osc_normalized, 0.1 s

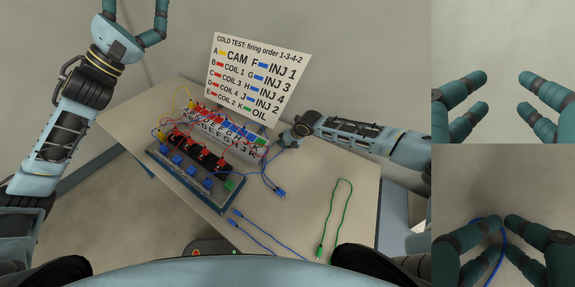R 551 -362 842, 33 -11 -94, -31 -95 0, 1, tips 18 -8 131, 19 9 131, -19 9 131, -19 -10 131. L 506 103 1362, 44 -67 60, 16 -60 -78, 30, tips 19 23 131, 19 -24 131, -19 -24 131, -19 23 131. Base. Head -2 52. Camera 128 -3 1399, 61 -2 -79, -4 -100 0

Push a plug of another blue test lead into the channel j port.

[0.000, 0.000, 0.000, 0.000, 0.000, 0.000, 1.00, 0.000, 0.000, 0.000, 0.000, -0.010, 0.000, 0.000, -0.008, 0.000, 0.000, 0.012, 0.000, 0.000, 0.000, 0.000, 0.000, 0.000, 0.000, 0.45, 0.000, 0.000, 0.000, 0.000, 0.000, 0.000, 0.000, 0.000, 0.000, 0.000, 0.000, 0.000, 0.000, 0.000, 0.000, 0.000, 0.000]
